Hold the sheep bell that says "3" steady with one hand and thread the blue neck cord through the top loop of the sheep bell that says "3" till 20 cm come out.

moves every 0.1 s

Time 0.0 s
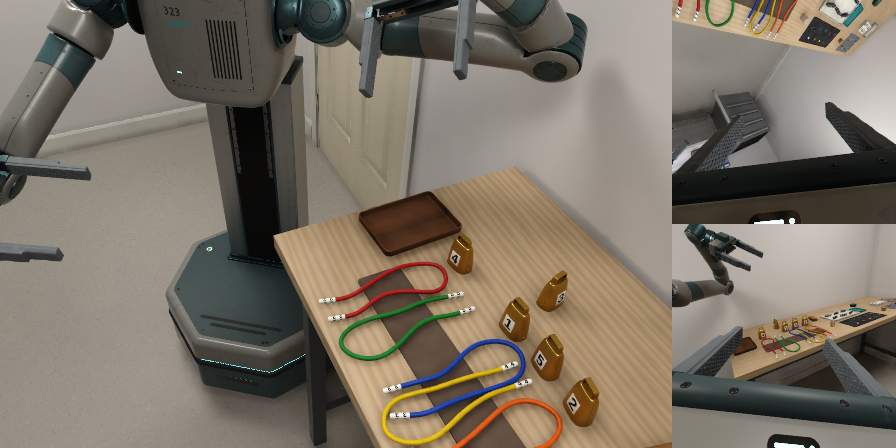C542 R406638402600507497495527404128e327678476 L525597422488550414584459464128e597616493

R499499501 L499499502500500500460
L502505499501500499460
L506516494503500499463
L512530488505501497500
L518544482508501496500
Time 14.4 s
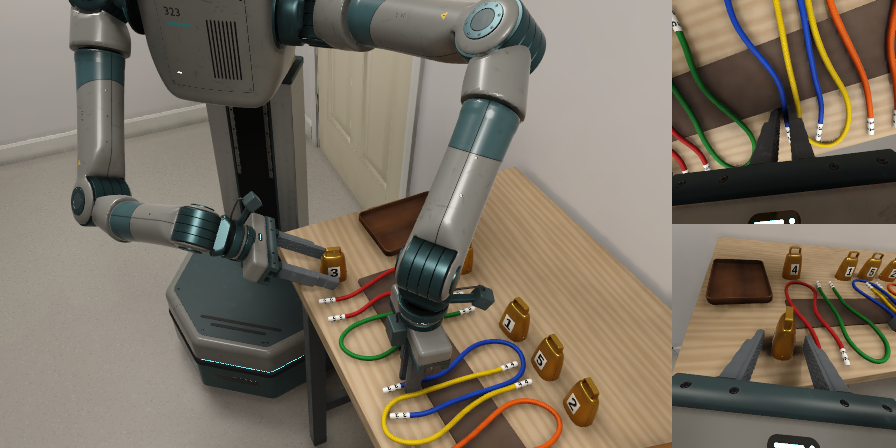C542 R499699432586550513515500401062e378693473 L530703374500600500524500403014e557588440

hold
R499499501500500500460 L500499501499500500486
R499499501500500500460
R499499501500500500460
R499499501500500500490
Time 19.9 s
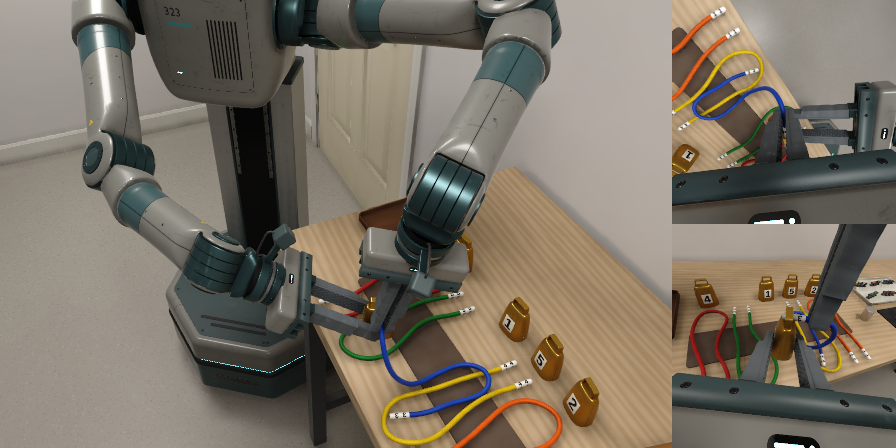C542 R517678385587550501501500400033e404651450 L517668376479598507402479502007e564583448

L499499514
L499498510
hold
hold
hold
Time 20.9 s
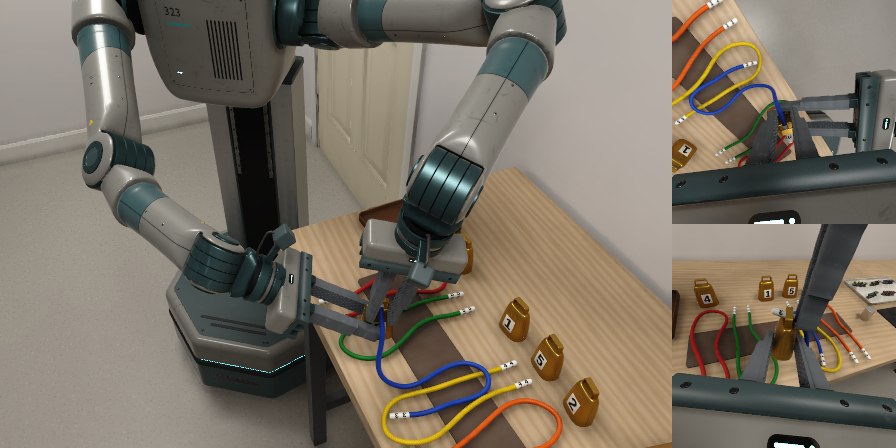C542 R517678384587550501501500400033e404651450 L517668379479597507402479502021e566583450

L501490502499499499500
L503482505498499499500
L503481516495498500500
L501485527494497500500e526501527
L500493532494497500500
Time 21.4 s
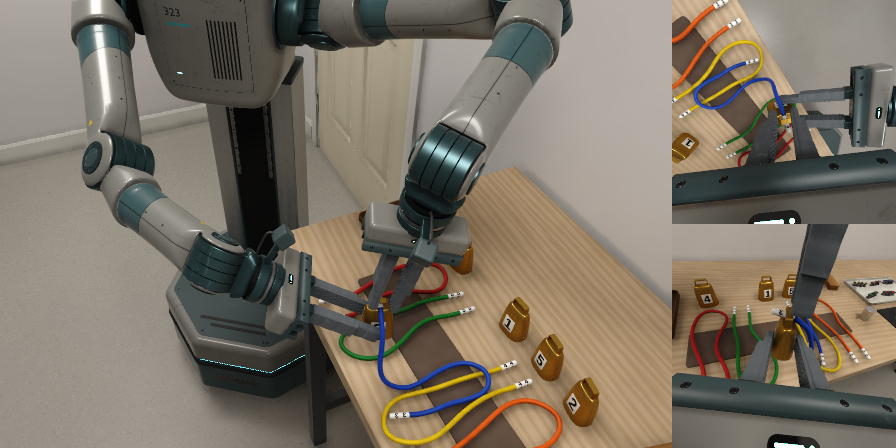C542 R517678384587550501501500400033e404651450 L518663383479598503402479500021e571581456

L499498529
L498500520
hold
hold
hold
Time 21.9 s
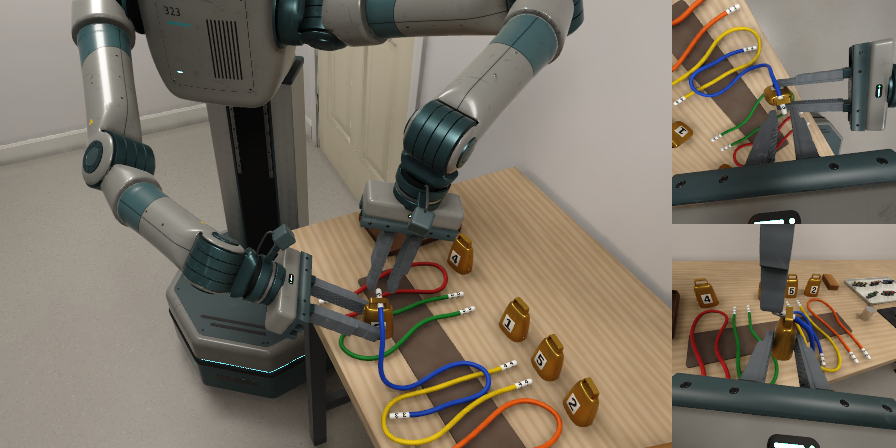C542 R517679384587550501501500400033e404651450 L517663390480598499402480499021e576582462

hold
hold
hold
L499503499
L498507498
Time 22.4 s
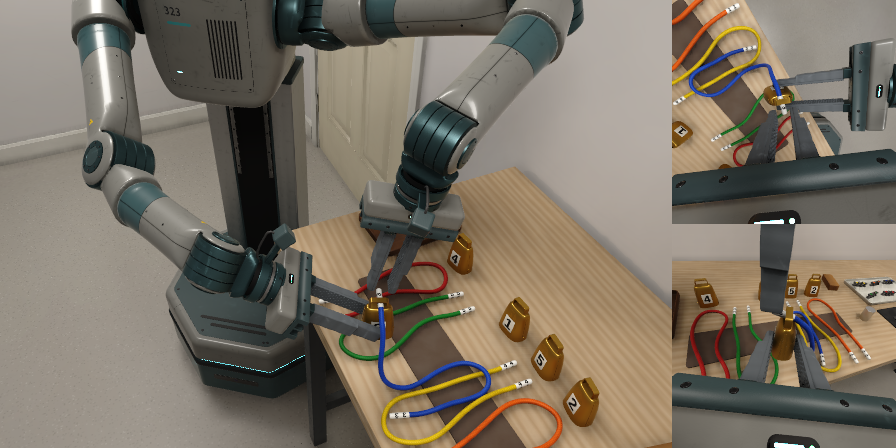C542 R517678385587550501501500400033e404651450 L517663390479598499402479499021e576582462

L498510498
L497509499
hold
hold
hold
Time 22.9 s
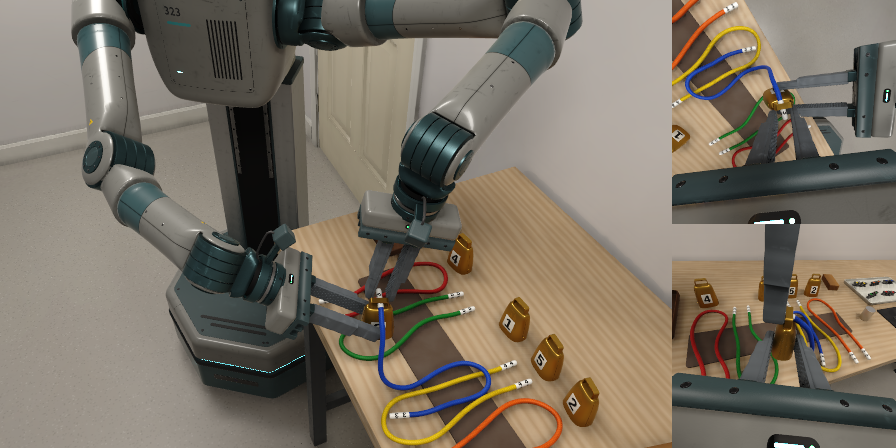C542 R517678384587550501501500400033e404651450 L517666389479598499402479499021e575583460

L499499501500500500480
hold
hold
hold
L500498503
L500498509
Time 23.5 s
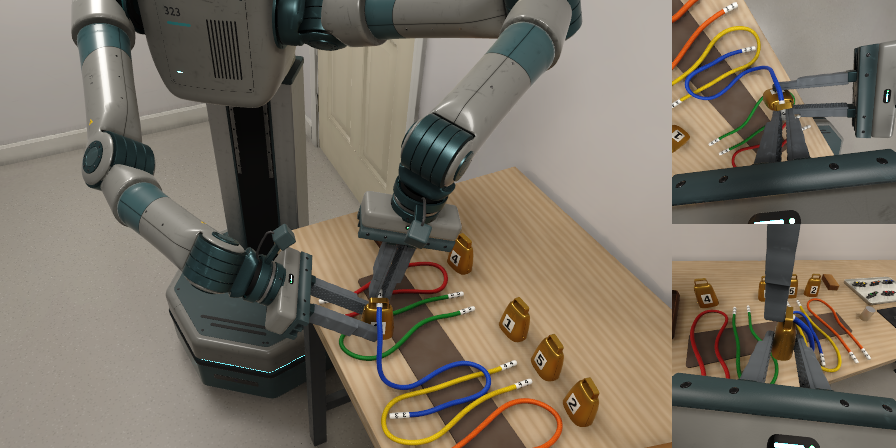C542 R517678384587550501501500400033e404651450 L517666389479598500402479499008e575583460

L499498518499500500500
L499502531498500500500
L498508542497500500500
L498512549497500500500
L498516553497500500500
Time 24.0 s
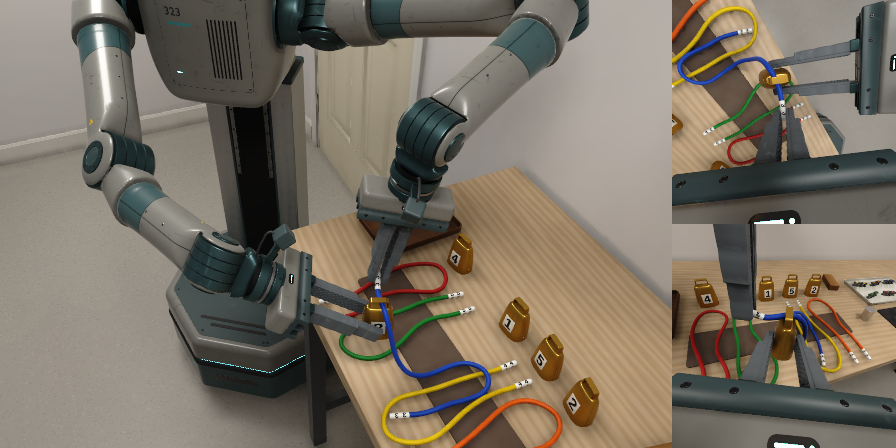C542 R517678385587550501501500400033e404651450 L516668401480598496402480500008e583587469

L498521552497500500500e527532532
L497527548496500500500
L498534542496500500500
L498538536496500500500
L498542529496500500500
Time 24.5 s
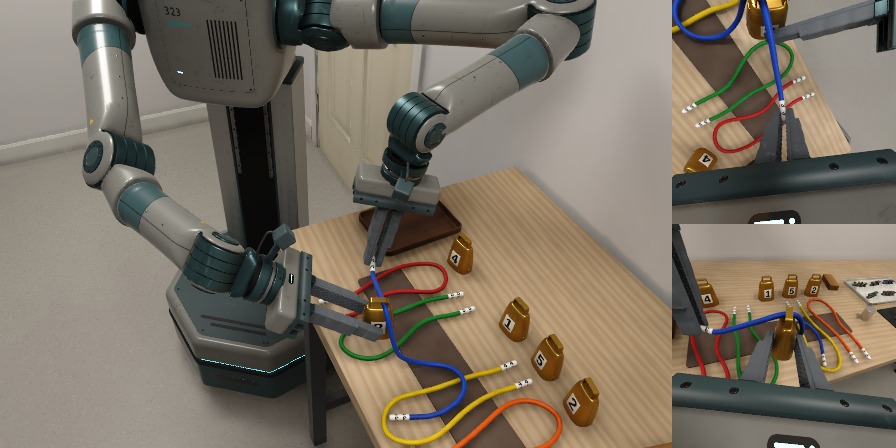C542 R517678385587550501501500400033e404651450 L516680419480597491402480501008e592600481

L498543524496500501500
L498539518496500500500
L499531514
L499519509498500500500
L499509505
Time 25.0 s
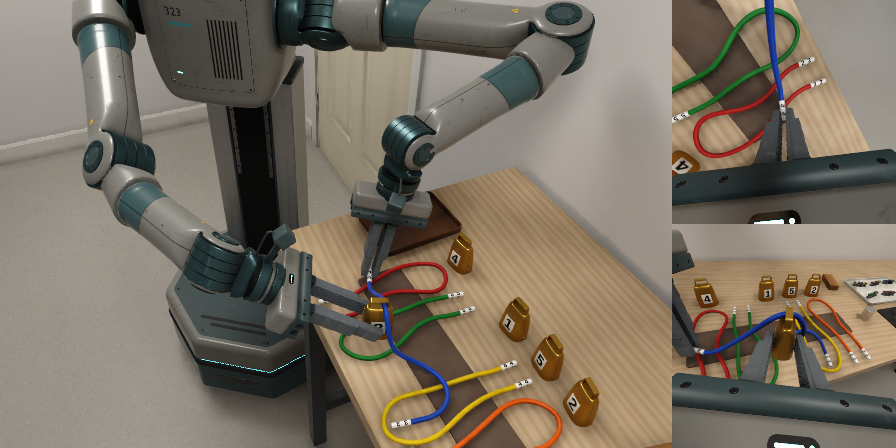C542 R517678384586550501501500400033e404651450 L515695426480597486402480502008e594607485

hold
hold
hold
hold
hold
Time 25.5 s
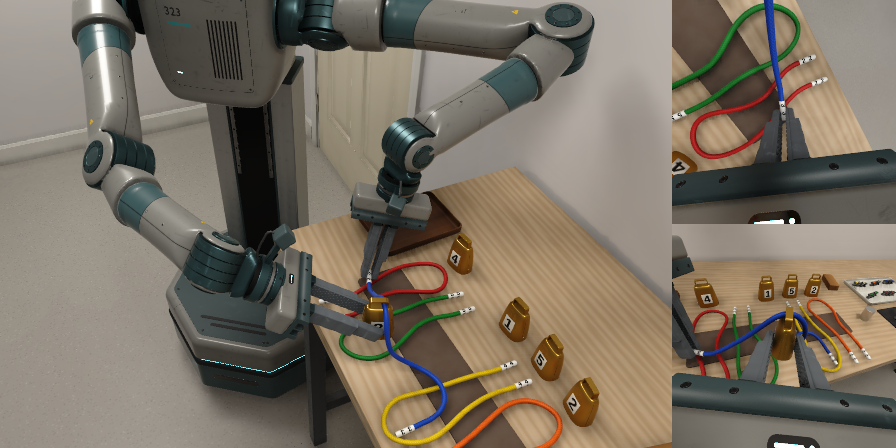C542 R517678385587550501501500400033e404651450 L515696426479597486402479502008e595608485

hold
hold
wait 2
R499501496500504500500 L500499499
R500504491500508500500 L500500496
R500507486500513500500 L500500492
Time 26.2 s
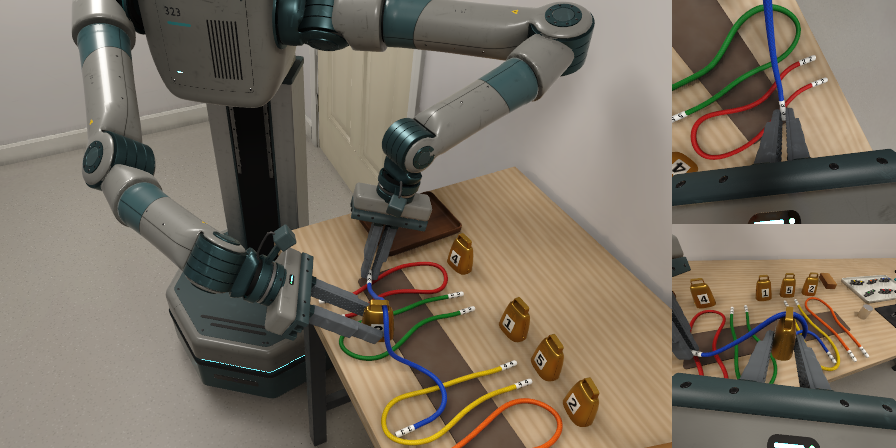C542 R517679383586550498497500400033e404652450 L515696426479597486402479502008e594608485

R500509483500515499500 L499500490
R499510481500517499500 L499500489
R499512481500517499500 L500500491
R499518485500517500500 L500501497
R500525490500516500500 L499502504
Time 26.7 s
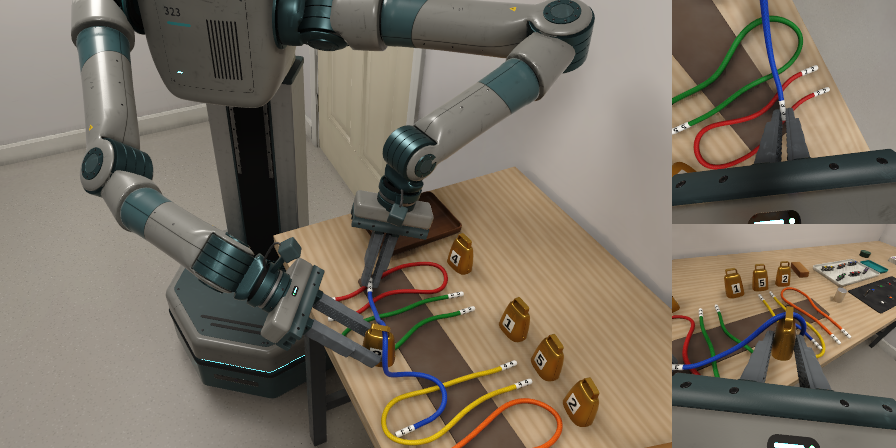C542 R517685375584550479475501403033e402657452 L516697422479597486402479502008e593605481

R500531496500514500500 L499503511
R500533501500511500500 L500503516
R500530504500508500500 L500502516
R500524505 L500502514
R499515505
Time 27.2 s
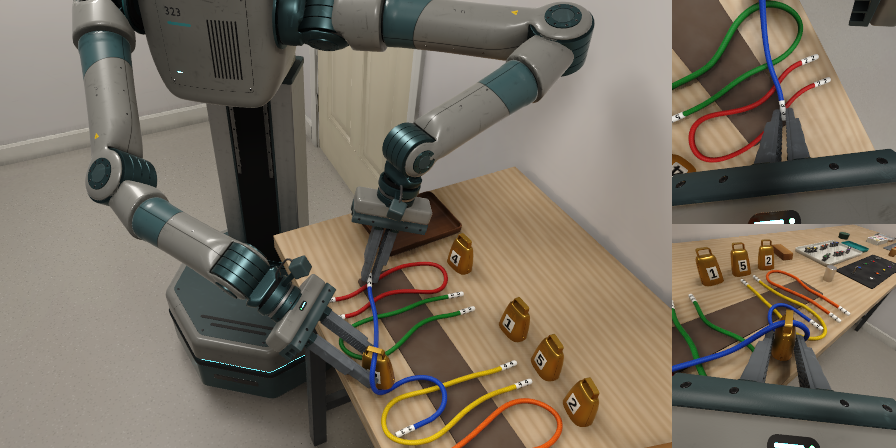C542 R518697375580550466461501408033e401664455 L516699427479597486402479502008e594608485

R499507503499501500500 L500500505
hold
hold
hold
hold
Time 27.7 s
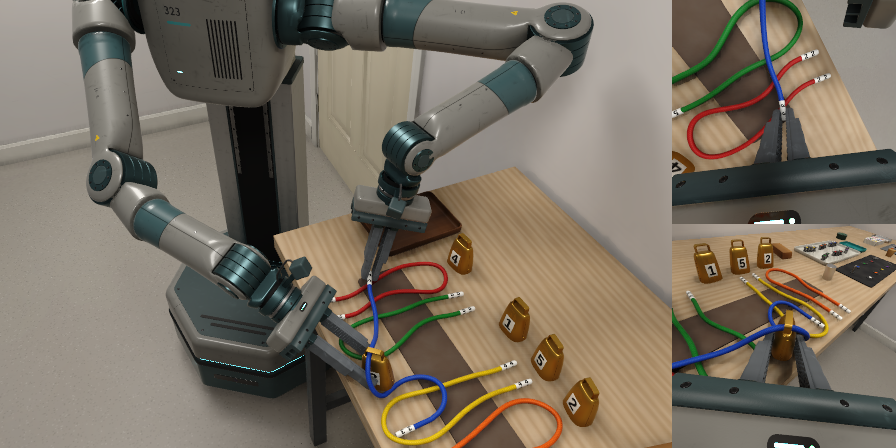C542 R518698375579550465460500409033e401665456 L516699428479597486402479502008e595609485

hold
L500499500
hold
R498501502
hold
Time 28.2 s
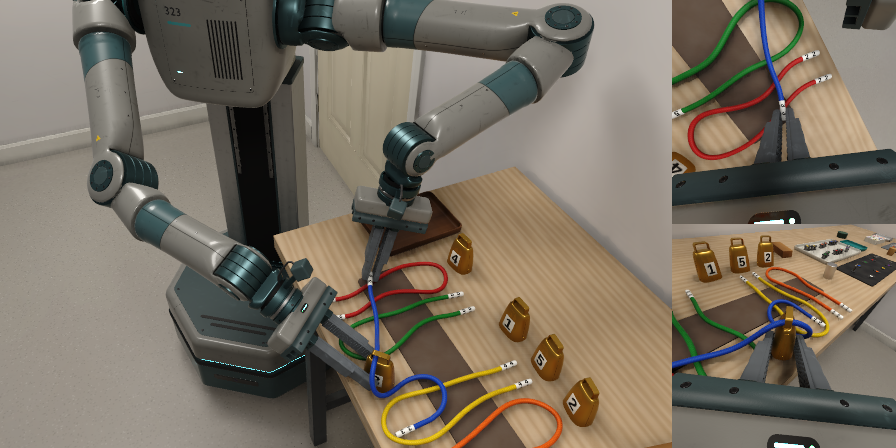C542 R518699375579550465460500408033e401666456 L516699427479597486402479502008e595609485

hold
L500499501
hold
R499500501501500500515 L500499501500500500515
hold
hold
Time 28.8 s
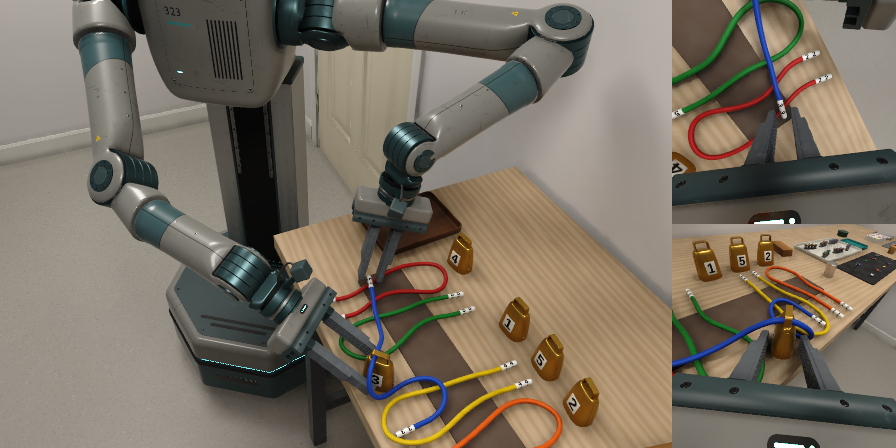C542 R518700375579550465460501408048e401666456 L516699427479597486402479502023e595609486

hold
R498497502 L499497502
R491493505 L499487502
R484489508 L497474501
R475483512 L494457499
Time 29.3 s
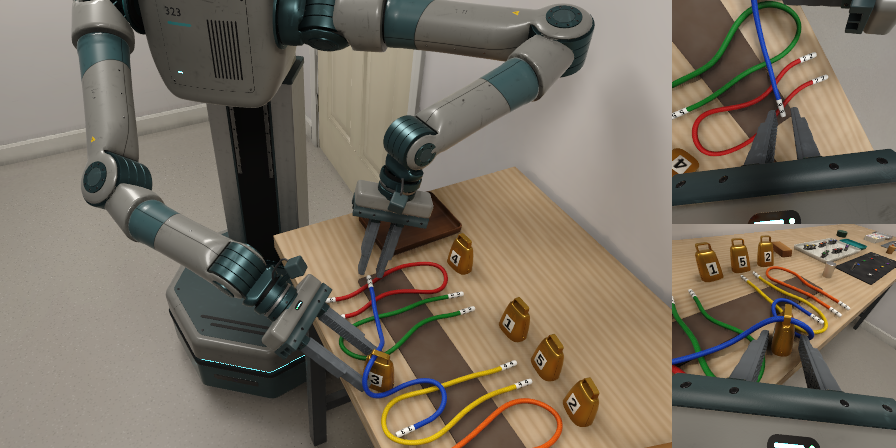C542 R515698376579550465460501409048e398666455 L516694427479597486402479502023e595609487

R471476515 L489444496e498489496
R469467515 L484438492e494476489
R470460515500500500522 L482440490500501500540
R473456513 L483450490500501500540
R477456512 L486461493500500500540
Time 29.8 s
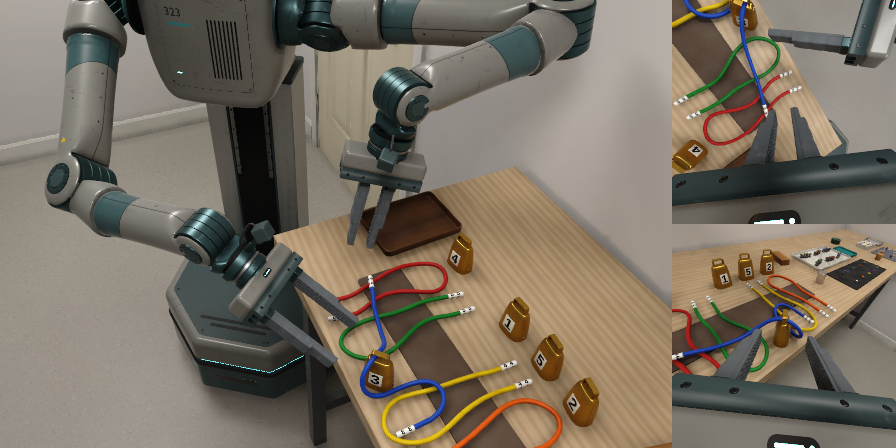C542 R503684381579550465459501409070e382667453 L510672423479597486402479502023e593600483

R482462510500499500500 L492476497500500500540
R487472508 L496488499500500500539
R492483505
R496491503
hold
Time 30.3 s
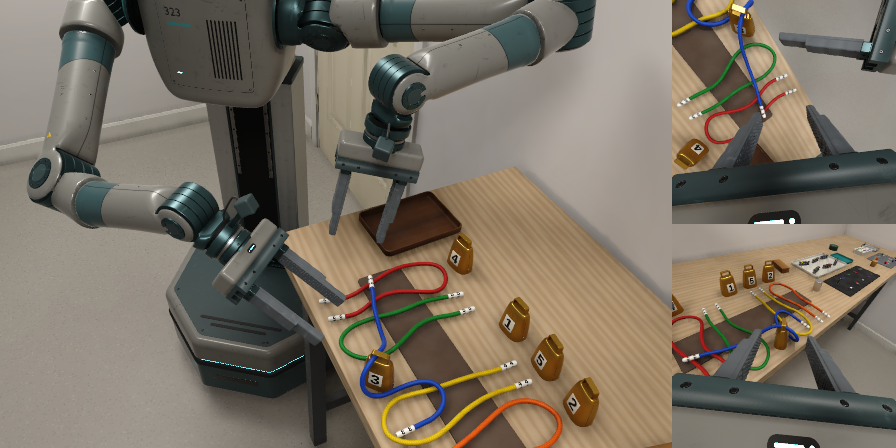C542 R499675383579551466460501408070e376663451 L509668422479597486402479502070e591596481

hold
hold
hold
hold
hold
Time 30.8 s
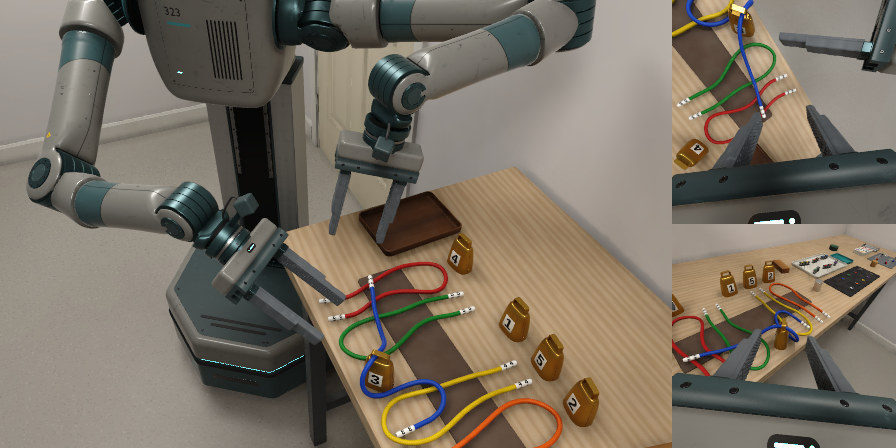C542 R499675383579550466460501408070e376663451 L508668423479597486402479502070e591596481

hold
hold
hold
hold
hold
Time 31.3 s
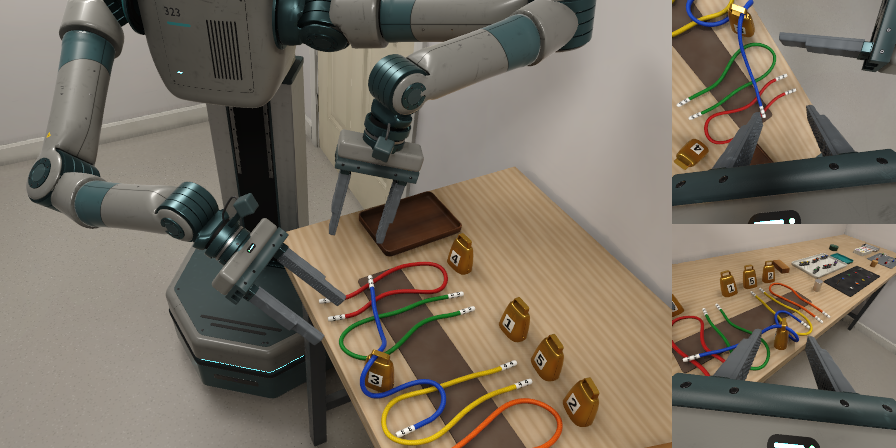C542 R499675383579550466460501408070e376663451 L508668423479597486402479502070e591596481

done
